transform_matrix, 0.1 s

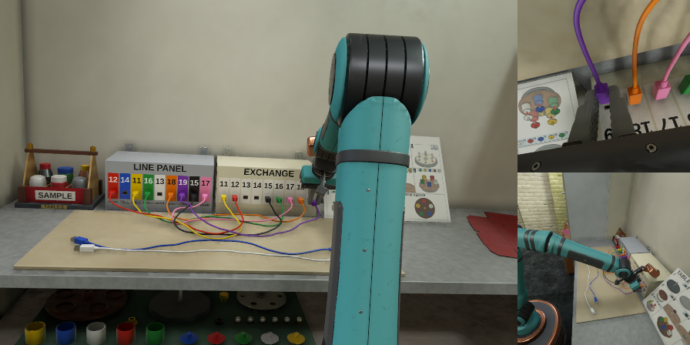R 818 -246 66, 57 -9 -82, 17 99 0, 14. Camera -344 260 381, 94 -27 -19, -26 -96 6
matrix: -0.807 0.166 0.567 0.818 0.137 0.986 -0.093 -0.246 -0.575 0.003 -0.818 0.066; gripper: 0.014

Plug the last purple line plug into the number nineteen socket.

matrix: -0.804 0.166 0.572 0.823 0.134 0.986 -0.097 -0.246 -0.580 -0.001 -0.815 0.065; gripper: 0.000
